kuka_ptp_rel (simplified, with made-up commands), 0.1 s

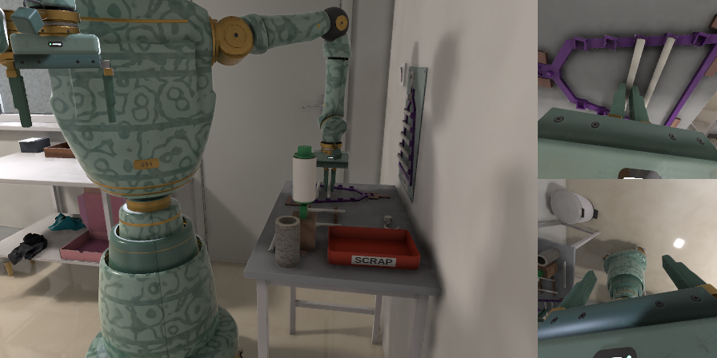R joints 119 34 -95 116 -109 107 -133, 427 -112 339, 0 0 -100, 0 -100 0, 110. L joints 25 105 -105 108 -8 -3 -116, 67 562 25, 0 -1 -100, -51 -86 1, 8. Torso joints 253. Base. Camera 1089 -22 416, -90 33 -30, 35 94 -1

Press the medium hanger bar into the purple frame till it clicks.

L: PTP_REL {A1 0.27, A2 -0.44, A3 -0.26, A4 -0.41, A5 -0.05, A6 -0.04, A7 0.12}
L: GRIP(0.4)
